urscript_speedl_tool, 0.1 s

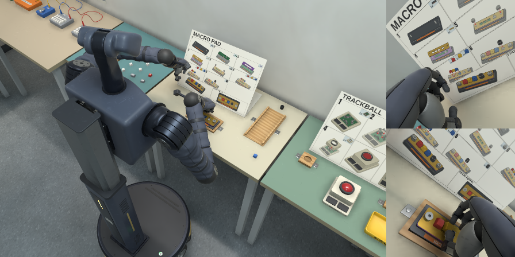R 40 1205 1045, 0 100 0, 60 0 80, 5, tips 18 32 107, 18 59 109, 7 45 63, -10 42 56, -22 42 51. L -65 1123 1226, 0 100 0, -47 0 -88, 17, tips 17 -24 107, 17 -69 108, 7 -43 74, -10 -41 66, -21 -39 59. Base. Camera 1236, -1 78 62, 100 1 0

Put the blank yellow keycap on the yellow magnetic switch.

speedl(in_tool([-0.002, -0.006, 0.012, 0.00, 0.00, 0.00]), a=5) # right
rq_move(255) # right
set_thumb([0.000, 0.000, 0.000]) # right
set_index([0.000, 0.000, 0.000]) # right
set_middle([0.000, 0.000, 0.000]) # right
set_ring([0.000, 0.000, 0.000]) # right
set_little([0.000, 0.000, 0.000]) # right
speedl(in_tool([0.000, 0.000, 0.000, 0.00, 0.00, 0.00]), a=5) # left
rq_move(208) # left
set_thumb([0.000, 0.000, 0.000]) # left
set_index([0.000, 0.000, 0.000]) # left
set_middle([0.000, 0.000, 0.000]) # left
set_ring([0.000, 0.000, 0.000]) # left
set_little([0.000, 0.000, 0.000]) # left
set_base([0.000, 0.000, 0.00])
